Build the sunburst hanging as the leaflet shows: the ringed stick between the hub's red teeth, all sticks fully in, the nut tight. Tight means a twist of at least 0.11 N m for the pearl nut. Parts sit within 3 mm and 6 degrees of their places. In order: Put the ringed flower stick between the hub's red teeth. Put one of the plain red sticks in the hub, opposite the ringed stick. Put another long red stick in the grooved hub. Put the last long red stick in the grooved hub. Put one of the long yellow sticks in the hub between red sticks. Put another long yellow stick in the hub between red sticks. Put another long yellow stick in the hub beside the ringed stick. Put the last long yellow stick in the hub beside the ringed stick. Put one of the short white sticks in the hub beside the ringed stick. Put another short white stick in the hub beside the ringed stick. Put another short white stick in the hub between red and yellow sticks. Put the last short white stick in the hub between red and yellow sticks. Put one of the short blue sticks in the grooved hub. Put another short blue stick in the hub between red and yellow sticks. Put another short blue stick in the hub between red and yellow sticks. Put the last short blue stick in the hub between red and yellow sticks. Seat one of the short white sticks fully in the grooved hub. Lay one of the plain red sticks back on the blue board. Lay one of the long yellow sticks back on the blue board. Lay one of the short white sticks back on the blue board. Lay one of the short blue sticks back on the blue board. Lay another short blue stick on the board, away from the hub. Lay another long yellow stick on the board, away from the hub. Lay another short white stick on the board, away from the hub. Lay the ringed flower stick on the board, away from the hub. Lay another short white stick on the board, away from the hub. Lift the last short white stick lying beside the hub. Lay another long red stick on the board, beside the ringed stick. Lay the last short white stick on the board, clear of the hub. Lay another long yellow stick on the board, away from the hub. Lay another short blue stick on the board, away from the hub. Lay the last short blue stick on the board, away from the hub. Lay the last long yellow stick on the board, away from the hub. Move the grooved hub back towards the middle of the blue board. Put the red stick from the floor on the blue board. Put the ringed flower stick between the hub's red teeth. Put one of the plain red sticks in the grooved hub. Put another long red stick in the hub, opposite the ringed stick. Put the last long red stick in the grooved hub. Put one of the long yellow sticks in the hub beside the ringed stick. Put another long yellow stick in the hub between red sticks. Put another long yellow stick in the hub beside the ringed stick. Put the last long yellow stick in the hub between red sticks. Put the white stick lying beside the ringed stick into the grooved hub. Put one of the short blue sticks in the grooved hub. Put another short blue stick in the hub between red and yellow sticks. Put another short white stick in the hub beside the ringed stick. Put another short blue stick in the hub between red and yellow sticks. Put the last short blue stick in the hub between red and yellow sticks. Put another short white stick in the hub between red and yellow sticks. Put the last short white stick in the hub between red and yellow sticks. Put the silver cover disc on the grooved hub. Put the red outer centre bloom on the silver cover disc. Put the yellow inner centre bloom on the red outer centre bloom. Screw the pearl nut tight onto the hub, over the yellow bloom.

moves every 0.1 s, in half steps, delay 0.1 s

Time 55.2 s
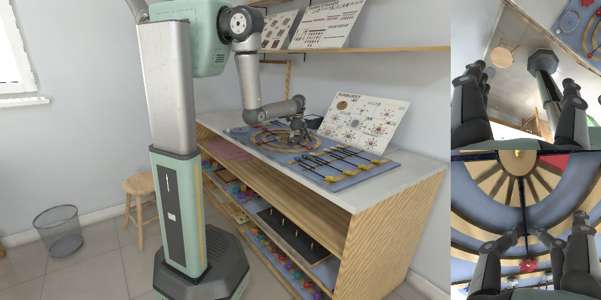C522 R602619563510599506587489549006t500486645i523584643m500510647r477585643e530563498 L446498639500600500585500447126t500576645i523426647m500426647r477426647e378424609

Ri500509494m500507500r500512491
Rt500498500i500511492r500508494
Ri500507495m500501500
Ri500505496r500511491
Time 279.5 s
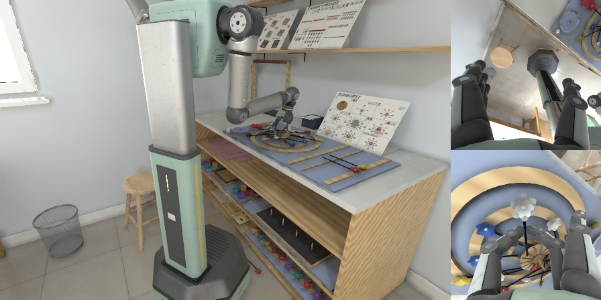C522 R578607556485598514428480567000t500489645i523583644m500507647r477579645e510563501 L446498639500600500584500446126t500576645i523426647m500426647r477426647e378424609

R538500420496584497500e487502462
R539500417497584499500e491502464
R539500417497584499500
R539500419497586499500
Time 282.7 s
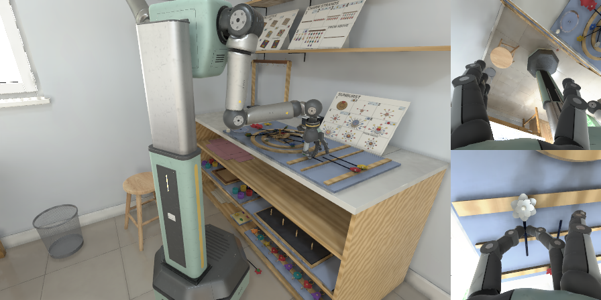C522 R603614507514599508585484550000t500489645i523583644m500507647r477579645e510564489 L447498639500600500584500446126t500576645i523426647m500426647r477426647e379424610

R499508498
R497516499503500501500
R497518499
R497514499
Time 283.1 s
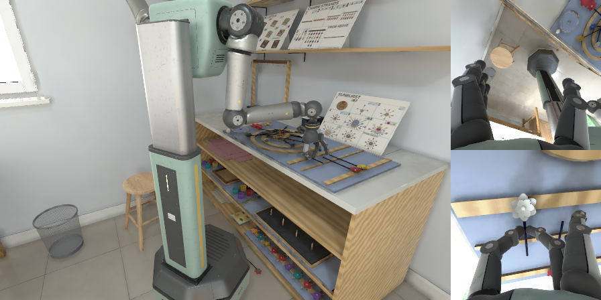C522 R603617507513599509585484550000t500489645i523583644m500507647r477579645e509563493 L447498639500600500584500446126t500576645i523426647m500426647r477426647e379424610

R499510498
R499506498
hold
hold
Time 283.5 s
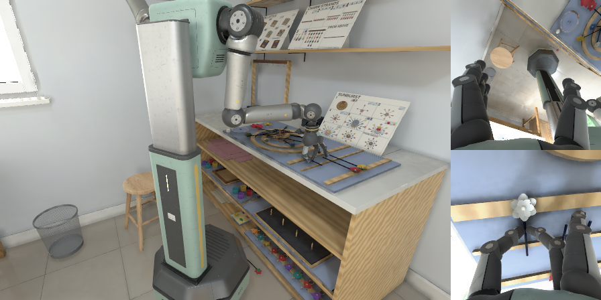C522 R603619507513599509585484550000t500489645i523583644m500507647r477579645e508563494 L447498639500600500584500446126t500576645i523426647m500426647r477426647e379424610

hold
hold
hold
Rt500503499i500503498m500495498
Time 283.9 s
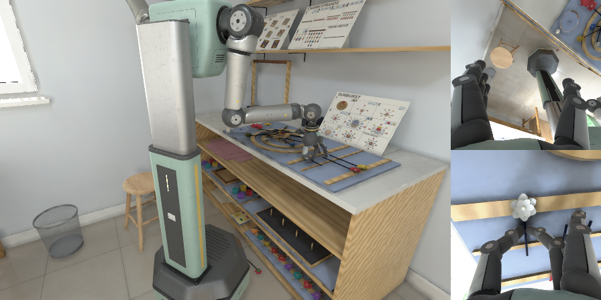C522 R603619507513599509585484550000t500489645i523583644m500507647r477579645e508563494 L447498639500600500584500446126t500576645i523426647m500426647r477426647e379424610

Rt500501500i500501500m500499500
Rt500499500m500501500
hold
Rt500499499m500501499
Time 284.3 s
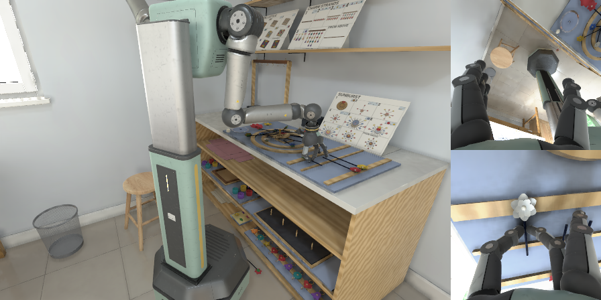C522 R603619507513599509585484550003t500488645i523583644m500509647r477579645e508563494 L447498639500600500584500446126t500576645i523426647m500426647r477426647e379424610

Rt500498500i500499501
Rt500495500i500503498m500506500r500504498
Rt500493500i500510493m500508500r500513493
Ri500514490m500507500r500517490
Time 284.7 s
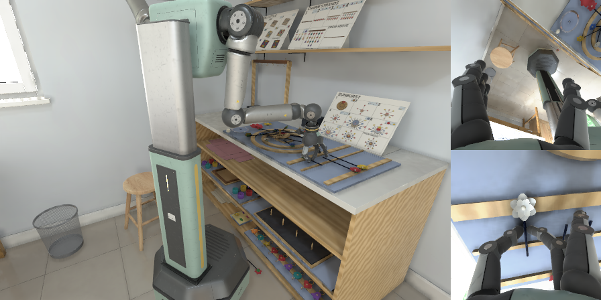C522 R603619507513599509585484550011t500484645i523584643m500513647r477582643e508563494 L447498639500600500584500446126t500576645i523426647m500426647r477426647e379424610

Rt500497500i500513491r500516490
Rr500512491
Ri500510492r500508494
R501494497t500501500r500505496
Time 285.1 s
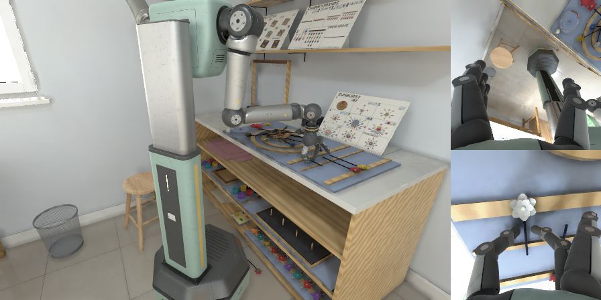C522 R603619507513599509585484550018t500481645i523596635m500517647r477598633e508563494 L447498639500600500584500446126t500576645i523426647m500426647r477426647e379424609

R501484497i500504496
R500474500i500503497r500501499
R499464503501496502500
R500460504501488502500i500503498
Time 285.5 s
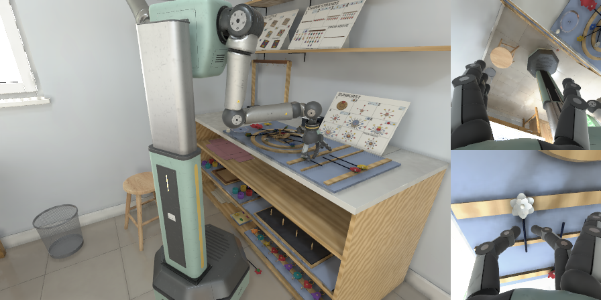C522 R603613507513599509585485551017t500482645i523599632m500517647r477602630e510564489 L446498639500600500584500446126t500576645i523426647m500426647r477426647e379424609

R497464513500476500500e515500472
R494474523500464500500i500503497r500502498e512500487
R494484532501450502500e508500507
R492494542501436502500i500501499e506502521
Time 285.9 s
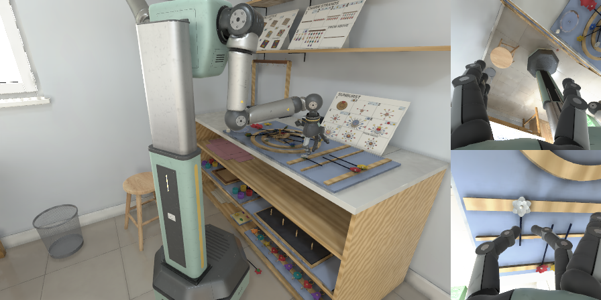C522 R602608512510599511568485572017t500482645i523602629m500517647r477601631e512563486 L447498639500600500584500446126t500576645i523426647m500426647r477426647e379424610

R490498550501422502500
R490500555500416500500
R489500557500412500500
R489500557500412500500
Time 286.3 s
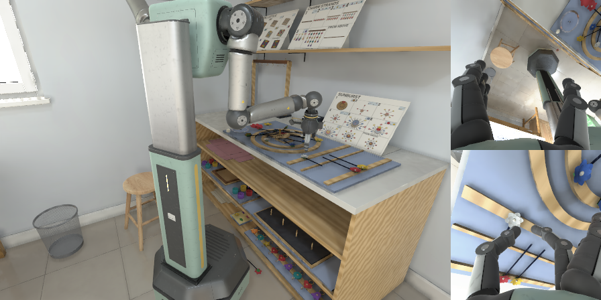C522 R600608523502599514521486597017t500482645i523603629m500517647r477601631e514564492 L447498639500600500584500446126t500576645i523426647m500426647r477426647e379424610

R489498557500412500500
R489498557500412500500
R487500558500410500500
R489500557500412500500
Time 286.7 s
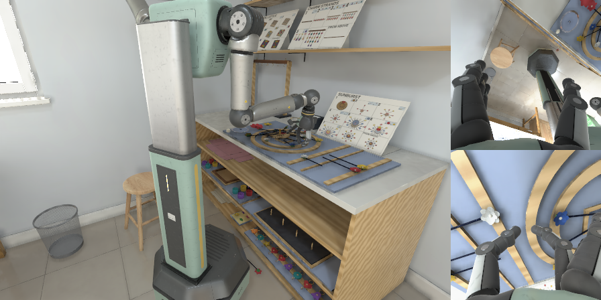C522 R596608538493599511448487584017t500482645i523603629m500517647r477601631e518564497 L447498639500600500584500446126t500576645i523426647m500426647r477426647e378424609

R487498558500412500500
R487498558502412499500
R487500558502412499500e526496525
R488502556502418499500e525496523
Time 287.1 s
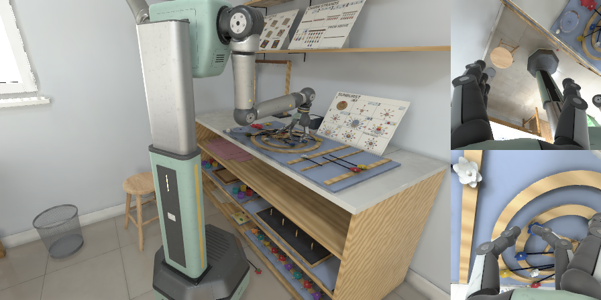C522 R594608549489599504409488541017t500482645i523603629m500517647r477601631e523563502 L447498639500600500584500446126t500576645i523426647m500426647r477426647e378424609

R491508547502426499500e521494523
R491512539503438501500e515494521
R493514530503452501500
R495514521502466499500
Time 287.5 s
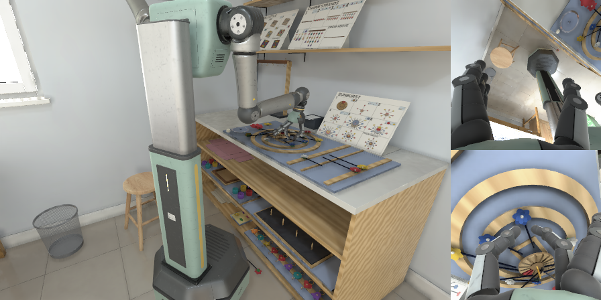C522 R592610559488599499401488489017t500482645i523603629m500517647r477601631e526562506 L447498639500600500584500446126t500576645i523426647m500426647r477426647e378424609

R497506511500480500500
R498502505500492500500
R498510501
R499512498
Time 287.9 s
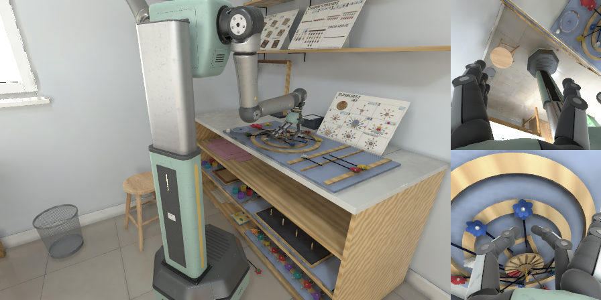C522 R591612562489599497404488476017t500482645i523603629m500517647r477601631e527562507 L446498639500600500584500446126t500576645i523426647m500426647r477426647e378424609

R501506497
hold
hold
hold
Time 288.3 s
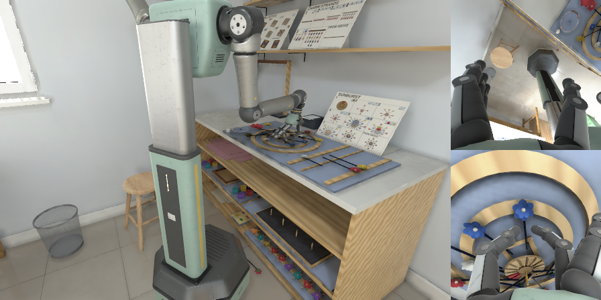C522 R591613562489599497403488476017t500482645i523603629m500517647r477601631e527562507 L446498639500600500584500446126t500576645i523426647m500426647r477426647e378424609

hold
hold
hold
hold
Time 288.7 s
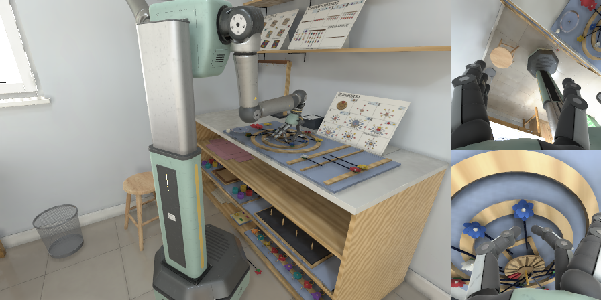C522 R591613562489599497403488477017t500482645i523603629m500517647r477601631e527562507 L446498639500600500584500446126t500576645i523426647m500426647r477426647e378424609

hold
hold
hold
hold
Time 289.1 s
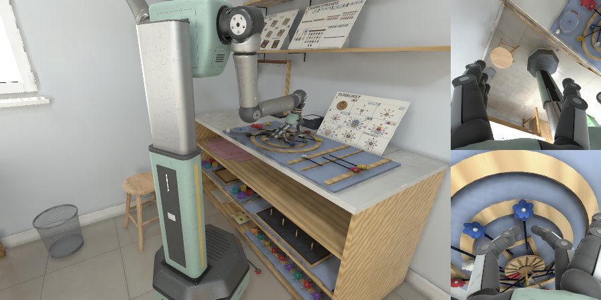C522 R591613562489599497403488477017t500482645i523603629m500517647r477601631e527562507 L446498639500600500584500446126t500576645i523426647m500426647r477426647e378424610

hold
hold
hold
hold
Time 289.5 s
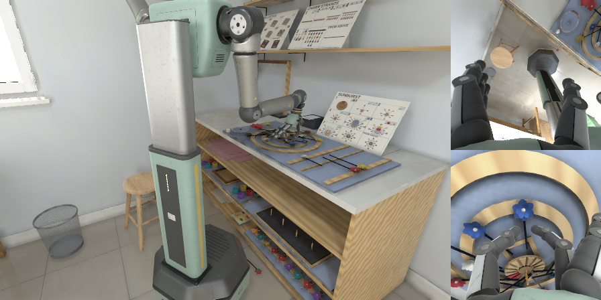C522 R591613562489599497403488477017t500482645i523603629m500517647r477601631e527562507 L446498639500600500584500446126t500576645i523426647m500426647r477426647e378424609

hold
hold
R498514501t500503500m500497500r500502498
R499526503t500504500m500495500
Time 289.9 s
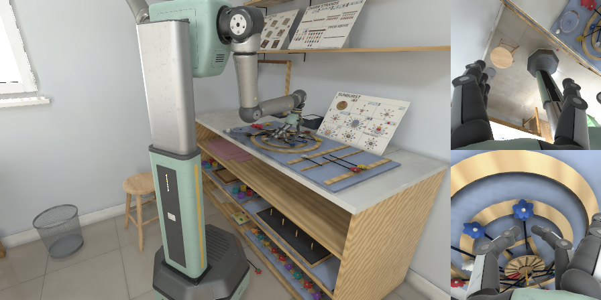C522 R591613562489599497403489477017t500482645i523603629m500517647r477601631e527562507 L446498639500600500584500446126t500576645i523426647m500426647r477426647e378424609

R499528503t500504500
R500520500t500504500m500495500
R501510497t500504500m500495500
R501502497t500504500m500495500
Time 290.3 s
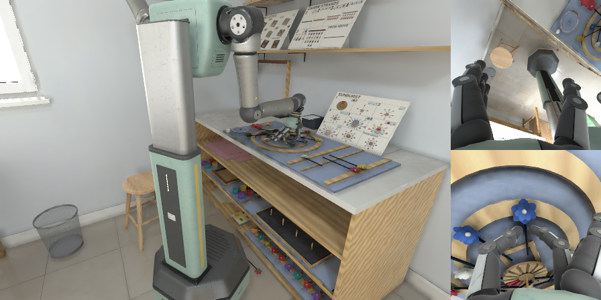C522 R591619563489599497404488477007t500486645i523603629m500511647r477600632e528562506 L447498639500600500584500446126t500576645i523426647m500426647r477426647e378424609

Rt500504500m500495500
Rt500504500m500497500
Rt500502499i500499501m500495498r500502498
Rt500505497i500494505m500490495r500499501
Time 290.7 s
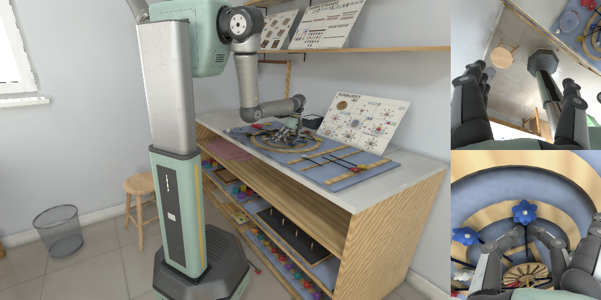C522 R591619563489599497403489477002t500489645i523603629m500509648r477600632e528562506 L446498639500600500584500446126t500576645i523426647m500426647r477426647e378424609

Rr500495504
Rt500507497i500494505m500489495r500493505
Ri500494505m500490496r500493505
Ri500494505r500493505
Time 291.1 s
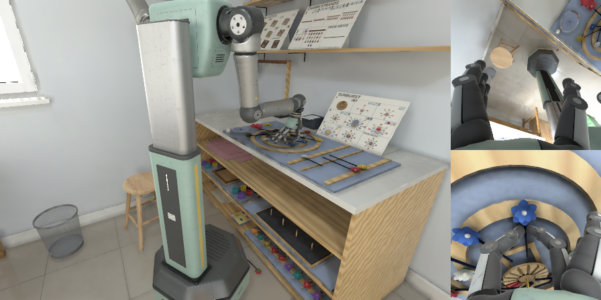C522 R591619563489599497403488477000t500489644i523596635m500507646r477593637e528562506 L446498639500600500584500446126t500576645i523426647m500426647r477426647e378424609

Rt500506498i500493505r500493504
Ri500493504r500493504
hold
Ri500495503r500494503
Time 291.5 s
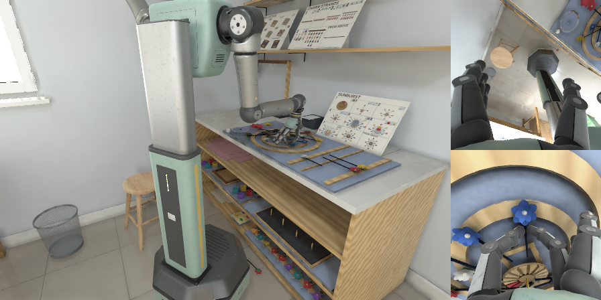C522 R591619563489599497403488477000t500489644i523588640m500507647r477586641e528562506 L446498639500600500584500446126t500576645i523426647m500426647r477426647e378424609

Ri500493504r500494503
hold
Rr500495502
hold
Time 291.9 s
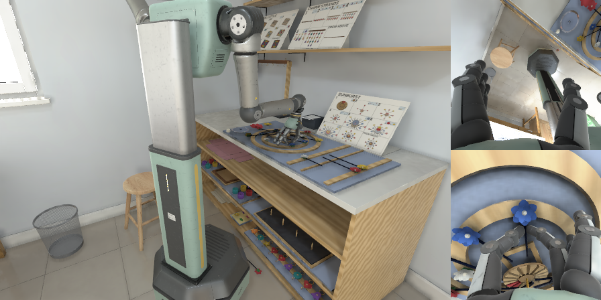C522 R591619563489599497403488477000t500489645i523582644m500507647r477580644e528562506 L446498639500600500584500446126t500576645i523426647m500426647r477426647e378424609

hold
hold
hold
hold
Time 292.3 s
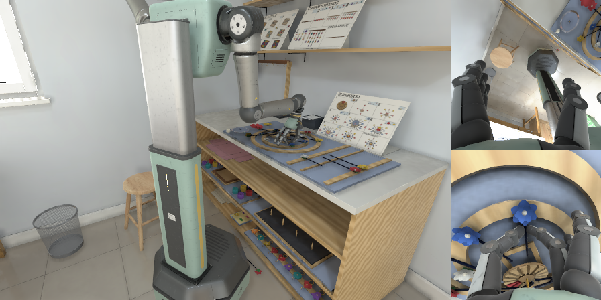C522 R591619563489599497403488477000t500489645i523581644m500507647r477577645e528562506 L446498639500600500584500446126t500576645i523426647m500426647r477426647e378424609

hold
hold
hold
R499490498
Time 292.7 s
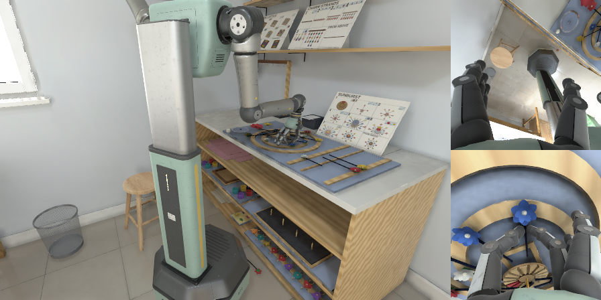C522 R591619563489599497403488477000t500489645i523581644m500507647r477577645e528562506 L446498639500600500584500446126t500576645i523426647m500426647r477426647e378424609

R499480498
R501472497
R501464497
R503464492500508500500
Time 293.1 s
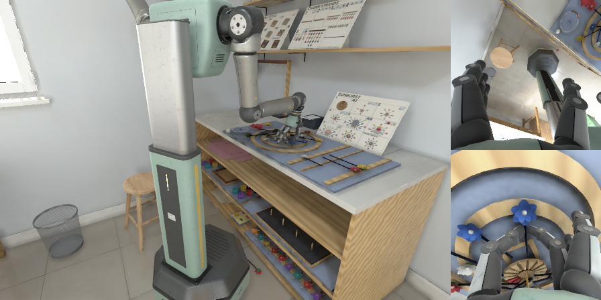C522 R591614563489599497403489477000t500489645i523581644m500507647r477577645e527562507 L446498639500600500584500446126t500576645i523426647m500426647r477426647e378424609

R504466487500520500500
R509474478501536502500
R515482468501550502500
R519492459502566499500
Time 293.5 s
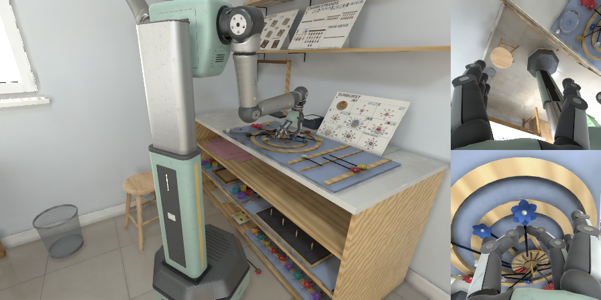C522 R593608559488599500401488497000t500489645i523581644m500507647r477577645e526562507 L446498639500600500584500446126t500576645i523426647m500426647r477426647e378424609

R522498451502578499500
R523500443500586500500
R525500443500592500500
R525498443501592497500
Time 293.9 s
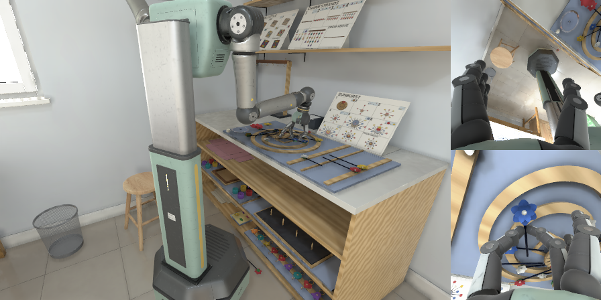C522 R598607549491599508417488554000t500489645i523581644m500507647r477577645e523563502 L446498639500600500584500446126t500576645i523426647m500426647r477426647e378424609

R525498443501592497500
R525500443501592497500e494504467
R525500443501592497500e498504465
R525500443501592497500e500502464
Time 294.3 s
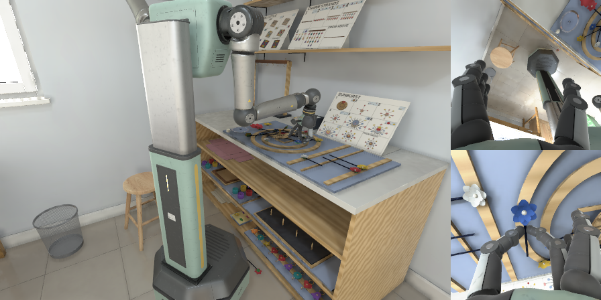C522 R603608537500599513472487595000t500489645i523581644m500507647r477577645e520564495 L446498639500600500584500446126t500576645i523426647m500426647r477426647e378424609

R523498443499592498500e504500464
R524500445499592498500e509500460
R524500445498592496500
R522508451498584496500
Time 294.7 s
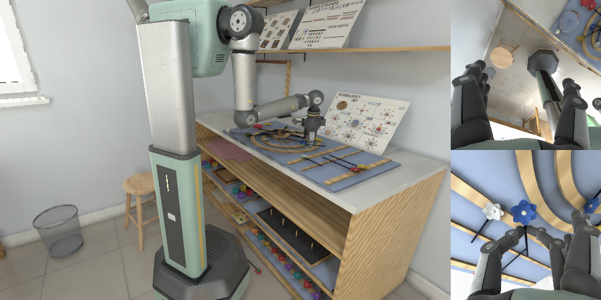C522 R609608525510599510540487591000t500489645i523581644m500507647r477577645e522564487 L447498639500600500584500446126t500576645i523426647m500426647r477426647e378424610

R520516456499574498500
R516522465499558498500
R510526472499544498500
R506522481500528500500
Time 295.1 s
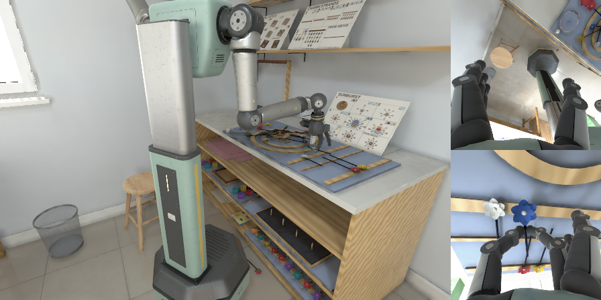C522 R613612516515599503580486559000t500489645i523581644m500507647r477577645e524564484 L447498639500600500584500446126t500576645i523426647m500426647r477426647e378424610

R502514490500514500500
R500508496500506500500
hold
hold
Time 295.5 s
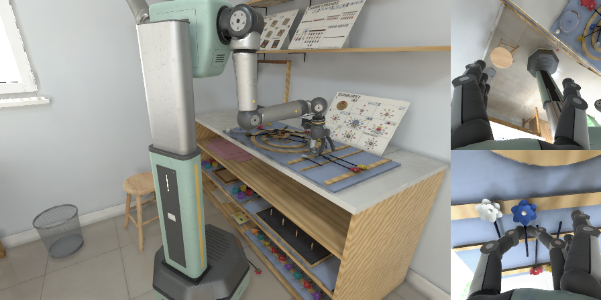C522 R614615514515599502585487550000t500489645i523581644m500507647r477577645e524564485 L447498639500600500584500446126t500576645i523426647m500426647r477426647e378424610

hold
hold
hold
hold
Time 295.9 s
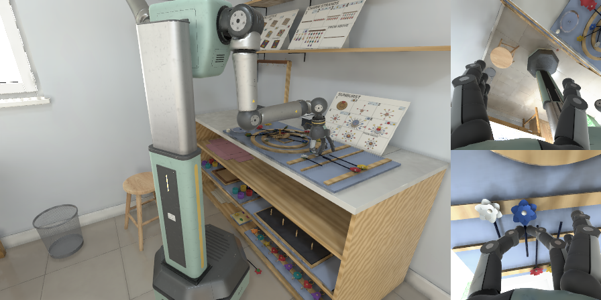C522 R614615514515599502585486550000t500489645i523581644m500507647r477577645e524564485 L447498639500600500584500446126t500576645i523426647m500426647r477426647e378424610

hold
hold
hold
hold
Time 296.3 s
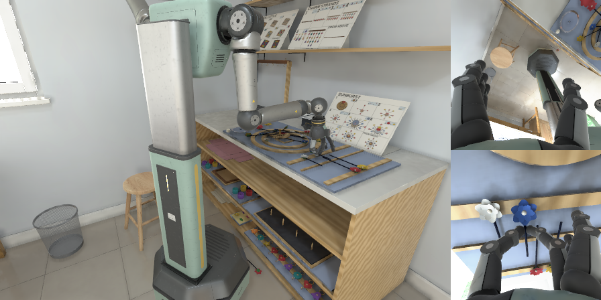C522 R614615514515599502585486550000t500489645i523581644m500507647r477577645e524564485 L447498639500600500584500446126t500576645i523426647m500426647r477426647e378424610

hold
hold
hold
hold
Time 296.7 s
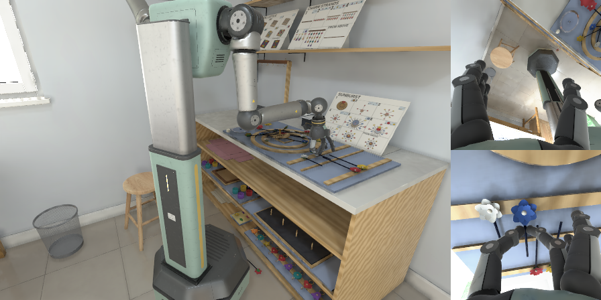C522 R614615514515599502585486550000t500489645i523581644m500507647r477577645e524564485 L447498639500600500584500446126t500576645i523426647m500426647r477426647e378424610

hold
hold
hold
hold
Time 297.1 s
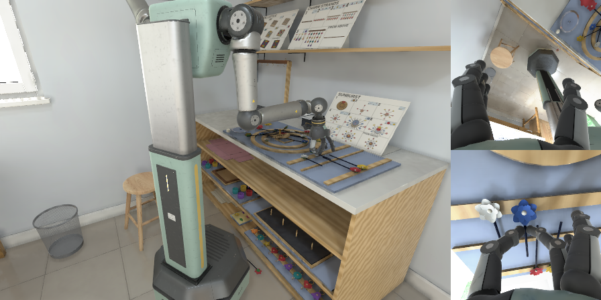C522 R614615514515599502585486550000t500489645i523581644m500507647r477577645e524564485 L447498639500600500584500446126t500576645i523426647m500426647r477426647e378424610

hold
R500506500503500501500
R499512503
R496514502503498501500
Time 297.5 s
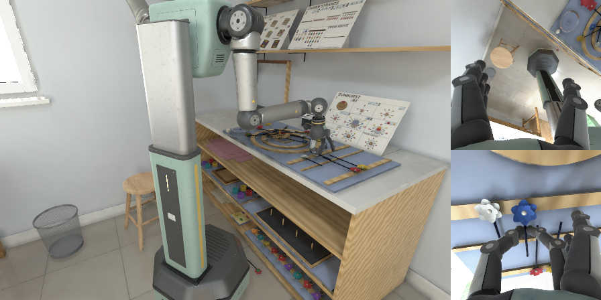C522 R614616515514599503585486550000t500489645i523581644m500507647r477577645e523564488 L447498639500600500584500446126t500576645i523426647m500426647r477426647e378424610

R497512499
R499510498
hold
R499502498
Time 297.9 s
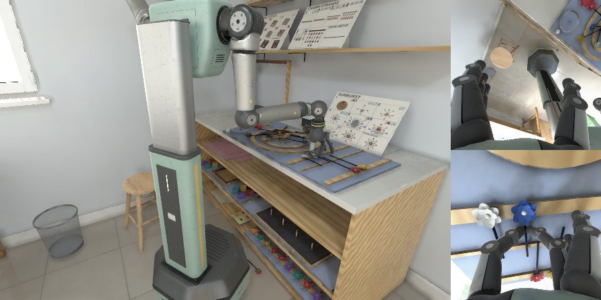C522 R614618515514599504585486551000t500489645i523581644m500507647r477577645e522564490 L447498639500600500584500446126t500576645i523426647m500426647r477426647e378424610

hold
hold
hold
hold
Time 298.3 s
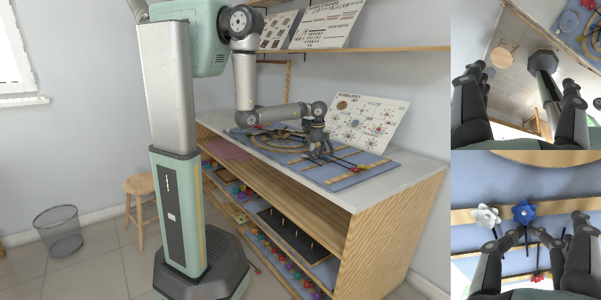C522 R613618515514599504585486551000t500489645i523581644m500507647r477577645e522564490 L447498639500600500584500446126t500576645i523426647m500426647r477426647e378424610

hold
hold
Ri500499500m500492497
Rt500502499m500496499
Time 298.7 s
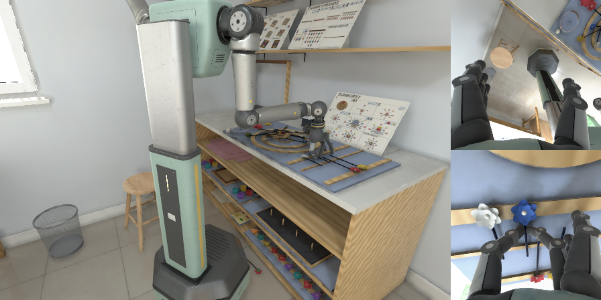C522 R613618515514599504585486551000t500489645i523581644m500507647r477577645e522564490 L447498639500600500584500446126t500576645i523426647m500426647r477426647e378424610

Rt500499500i500501500m500500499
Ri500501500m500500499
Rt500499500m500501500
Rt500499500m500501500
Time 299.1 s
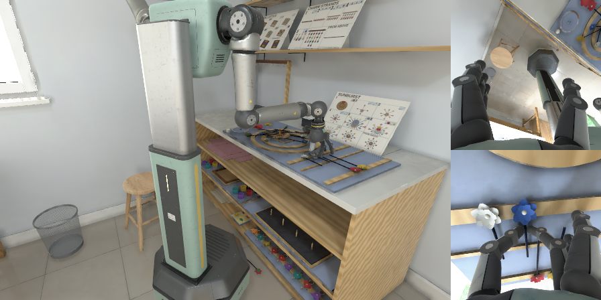C522 R613618515514599504585486551003t500488645i523581644m500509647r477577645e522564490 L447498639500600500584500446126t500576645i523426647m500426647r477426647e378424610

Rt500497500m500502500
Rt500494500i500505497m500507500r500506497
Rt500494500i500511493r500513493
Rt500496500i500516489r500514492
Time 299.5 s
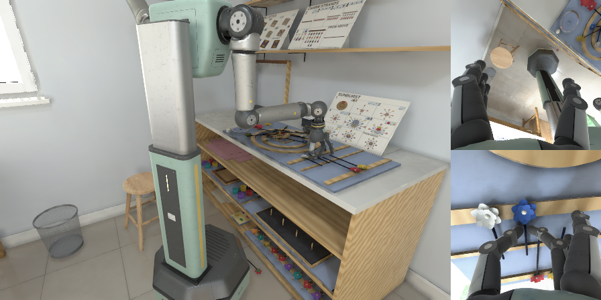C522 R613618515514599504585486551012t500484645i523585642m500514647r477582643e522564490 L447498639500600500584500446126t500576645i523426647m500426647r477426647e378424610

Ri500515489r500517489
Ri500511492r500514491
R499498498i500507495r500510492
R501490497i500504497r500505496
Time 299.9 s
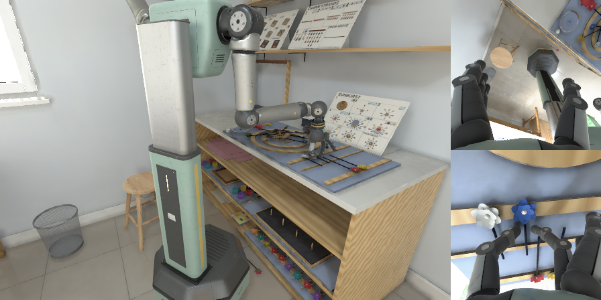C522 R613618515514599504585486551016t500482645i523601631m500516647r477600632e522564490 L447498639500600500584500446126t500576645i523426647m500426647r477426647e378424610

R501480497r500503498
R500470500500504500500
R501462502500506500500
R500462509501516502500
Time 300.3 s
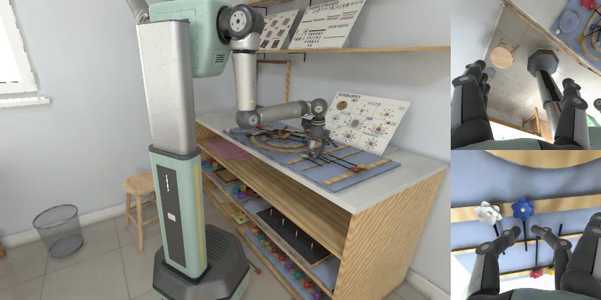C522 R614612515514599503586486549017t500482645i523602630m500516647r477603629e525564484 L447498639500600500584500446126t500576645i523426647m500426647r477426647e378424610

R498468519501528502500
R498480530500544500500
R497490538502558499500
R495496547503570501500e571484486
